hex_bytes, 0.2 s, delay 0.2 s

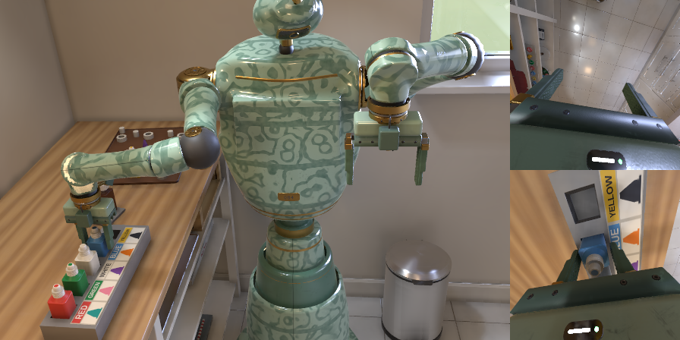R -441 793 1086, 0 100 -1, 99 0 -14, 53. L 201 506 849, 0 100 0, 99 0 -12, 110. Base. Camera 1746, -3 49 87, 100 6 0

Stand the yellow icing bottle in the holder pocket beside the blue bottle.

8057F56B1800800800841800800800800800800000800800800
